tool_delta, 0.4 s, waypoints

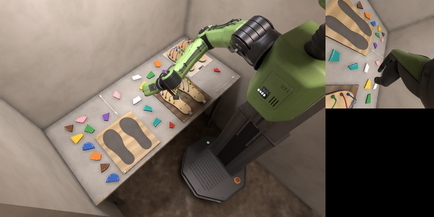R -50 895 611, -1 83 55, -95 16 -26, 9, tips 15 29 124, 16 63 125, 6 43 75, -10 40 66. Base. Camera 1105, 1 87 49, 100 -1 0

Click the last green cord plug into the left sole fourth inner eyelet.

R556407562494497449501t500500500i500501500m500500500r500501499 B500500500
